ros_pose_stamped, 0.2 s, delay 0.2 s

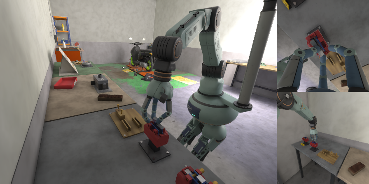R 498 354 147, 9 6 -99, 72 -70 3, 24, tips 0 -17 147, 22 13 146, -14 9 146. Base. Camera 658 754 428, -21 -90 -38, -98 21 4
pose: {position: {x: 0.4981, y: 0.3544, z: 0.1473}, orientation: {x: -0.919, y: -0.390, z: -0.054, w: 0.008}}
gripper: {position: 0.0240}
thumb: {thumb_x: 0.0000, thumb_y: -0.0170, thumb_z: 0.1468}
index: {index_x: 0.0224, index_y: 0.0133, index_z: 0.1463}
middle: {middle_x: -0.0142, middle_y: 0.0092, middle_z: 0.1465}
base: {forward: 0.0000, left: 0.0000, turn_left: 0.000}

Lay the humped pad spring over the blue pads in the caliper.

pose: {position: {x: 0.4963, y: 0.3641, z: 0.1458}, orientation: {x: -0.919, y: -0.391, z: -0.054, w: 0.011}}
gripper: {position: 0.0092}
thumb: {thumb_x: 0.0000, thumb_y: -0.0147, thumb_z: 0.1459}
index: {index_x: 0.0224, index_y: 0.0134, index_z: 0.1462}
middle: {middle_x: -0.0112, middle_y: 0.0060, middle_z: 0.1448}
base: {forward: 0.0000, left: 0.0002, turn_left: 0.000}
